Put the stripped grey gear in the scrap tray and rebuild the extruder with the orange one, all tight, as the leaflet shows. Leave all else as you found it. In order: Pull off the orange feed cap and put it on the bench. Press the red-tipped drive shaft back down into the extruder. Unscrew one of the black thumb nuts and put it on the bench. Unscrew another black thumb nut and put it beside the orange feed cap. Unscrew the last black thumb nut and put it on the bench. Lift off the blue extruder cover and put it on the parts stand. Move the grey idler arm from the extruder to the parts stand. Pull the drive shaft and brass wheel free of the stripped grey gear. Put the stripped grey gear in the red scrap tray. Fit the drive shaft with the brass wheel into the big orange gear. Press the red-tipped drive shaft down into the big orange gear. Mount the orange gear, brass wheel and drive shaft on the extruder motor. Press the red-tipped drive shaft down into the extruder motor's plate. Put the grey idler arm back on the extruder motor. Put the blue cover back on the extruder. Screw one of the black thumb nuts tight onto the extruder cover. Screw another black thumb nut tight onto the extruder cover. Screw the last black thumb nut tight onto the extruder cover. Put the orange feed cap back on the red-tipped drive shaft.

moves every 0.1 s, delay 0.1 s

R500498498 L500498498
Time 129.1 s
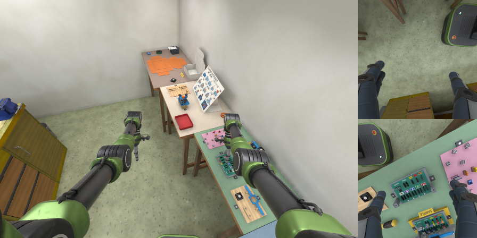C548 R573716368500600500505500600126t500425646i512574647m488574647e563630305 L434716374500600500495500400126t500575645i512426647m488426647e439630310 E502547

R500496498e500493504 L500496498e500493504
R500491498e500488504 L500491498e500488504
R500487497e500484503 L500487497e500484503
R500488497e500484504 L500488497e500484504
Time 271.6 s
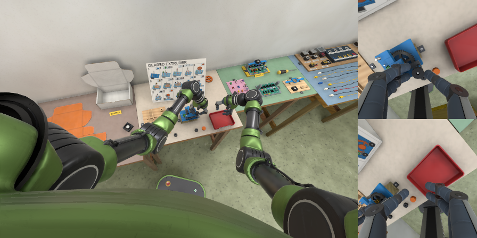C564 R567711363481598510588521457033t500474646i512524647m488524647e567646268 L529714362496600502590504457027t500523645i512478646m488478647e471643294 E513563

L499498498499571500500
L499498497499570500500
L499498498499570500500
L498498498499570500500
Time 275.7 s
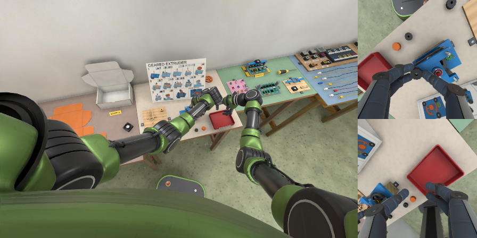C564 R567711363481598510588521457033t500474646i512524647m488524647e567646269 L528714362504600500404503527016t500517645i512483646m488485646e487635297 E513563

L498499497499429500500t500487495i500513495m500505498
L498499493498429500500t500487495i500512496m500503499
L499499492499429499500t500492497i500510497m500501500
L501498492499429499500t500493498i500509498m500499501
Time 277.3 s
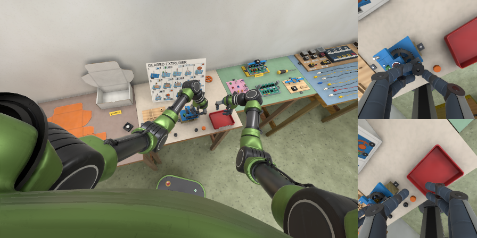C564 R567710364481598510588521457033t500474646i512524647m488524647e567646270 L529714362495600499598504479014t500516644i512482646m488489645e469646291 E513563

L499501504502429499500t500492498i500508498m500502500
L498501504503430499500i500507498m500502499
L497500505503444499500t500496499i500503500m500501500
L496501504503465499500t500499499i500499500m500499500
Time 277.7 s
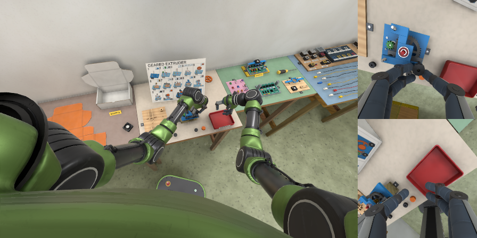C564 R567711364481598510588521457033t500474646i512524647m488524647e566646270 L529714362497600496583505555013t500518645i512484646m488491644e467650283 E513563

L495501504502483499500t500501499i500497500m500496500
L495501502502494500500t500502500i500497500m500495501
Lt500503500i500496500m500495501
Lm500496500
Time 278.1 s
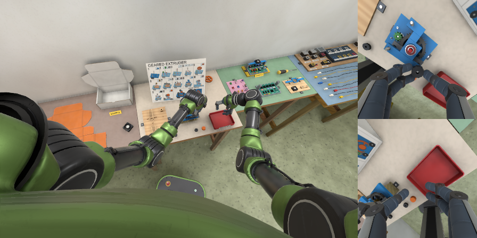C564 R567710364481598510588521457033t500474646i512524647m488524647e567646269 L529714362498600497569503572019t500520645i512481646m488487645e467650281 E513563

Lm500497500
hold
Li500501500
Li500501500
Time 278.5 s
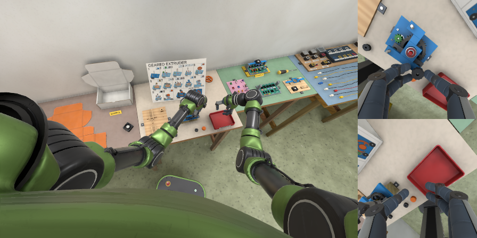C564 R567710363481598510588521457033t500474646i512524647m488524647e567646269 L529714362498600498569503572024t500522645i512478646m488484645e467650281 E513563

Lm500501500
L500499500m500497500
Lt500501500i500499500m500496501
hold
Lm500497501
hold
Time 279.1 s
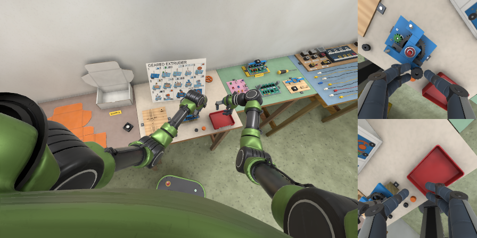C564 R567710363481598510588521457033t500474646i512524647m488524647e567646269 L529714362498600498569503572027t500522645i512478646m488480646e467650281 E513563

hold
L499499498500521500500m500499500
L499499498500542500500
L499498499500560500500
L500497499500567499500
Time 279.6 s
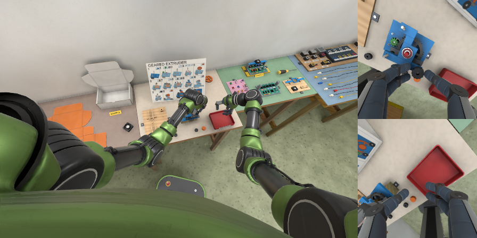C564 R567710363481598510588521457033t500474646i512524647m488524647e567646269 L529714362496600499590504543027t500523645i512478646m488479646e467650283 E513563

L501497500500570499500
L501498499500571499500
L500498499500571499500
L500498499499571499500
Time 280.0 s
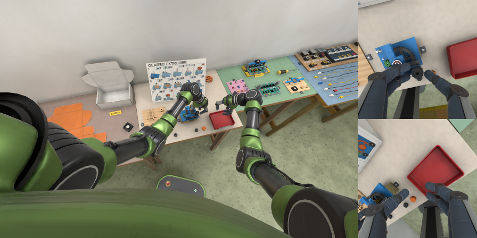C564 R567710363481598510588521457033t500474646i512524647m488524647e567646269 L529714362496600501597504475027t500523645i512478646m488479646e469646290 E513563

L499498498499571499500
L499498498499570500500
L499498498499570500500
L499498498499570500500
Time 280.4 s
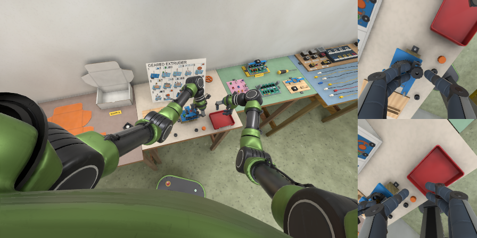C564 R567710363481598510588521457033t500474646i512524647m488524647e567646268 L529714362499600503540504409027t500523645i512478646m488479646e479634305 E513563

L498498498499570500500
L498498497499571500500
L498498497500571500500
L498497497500571501500
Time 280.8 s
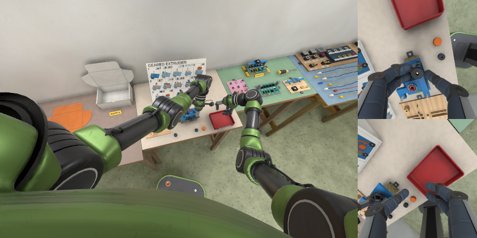C564 R567710363481598510588521457033t500474646i512524647m488524647e567646268 L529714362502600503462503408027t500523645i512478646m488479646e489622312 E513563

L498498497500570501500
L498497498500570501500
L497498499500570501500
L497498499500570501500
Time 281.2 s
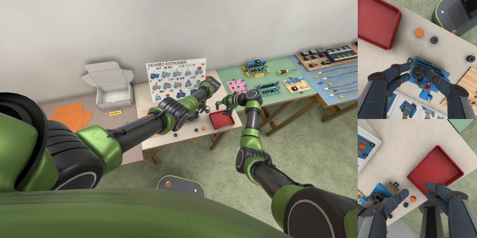C564 R567710363481598510588521457033t500474646i512524647m488524647e567646268 L529714362503600502411503454027t500523645i512478646m488479646e492623308 E513563

L497499499500570501500
R499499499 L498499499500570501500
L498499499501571501500
L498499499501571500500
